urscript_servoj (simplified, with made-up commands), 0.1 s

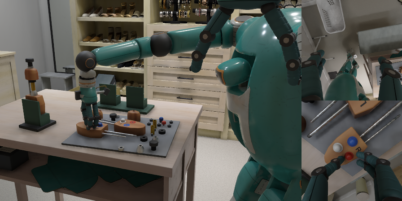R joints 89 26 -72 39 83 -82 -88, 629 -134 60, 2 -3 -100, -49 87 -3, 29, tips 0 -27 148, 12 19 146, -12 19 147. L joints 107 113 -67 111 -62 111 -7, 300 437 381, -1 0 -100, 82 -58 -1, 126, tips 0 75 145, 12 -74 147, -12 -74 147. Torso joints 474. Base. Camera 468 852 466, -7 -95 -31, -100 7 0
right: servoj([1.5541, 0.4478, -1.2585, 0.6805, 1.4503, -1.4363, -1.5421])
right: rq_move(197)
right: set_thumb([0.000, -0.027, 0.148])
right: set_index([0.012, 0.019, 0.146])
right: set_middle([-0.012, 0.019, 0.147])
left: servoj([1.8674, 1.9689, -1.1672, 1.9372, -1.0846, 1.9449, -0.1232])
left: rq_move(0)
left: set_thumb([0.000, 0.075, 0.145])
left: set_index([0.012, -0.074, 0.147])
left: set_middle([-0.012, -0.074, 0.147])
set_torso([0.474])
set_base([0.000, 0.000, 0.0000])

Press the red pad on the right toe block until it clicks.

right: servoj([1.5464, 0.4482, -1.2534, 0.6735, 1.4562, -1.4313, -1.5535])
right: rq_move(193)
right: set_thumb([0.000, -0.029, 0.148])
left: servoj([1.8670, 1.9687, -1.1675, 1.9372, -1.0851, 1.9440, -0.1233])
set_base([0.000, 0.000, -0.0004])
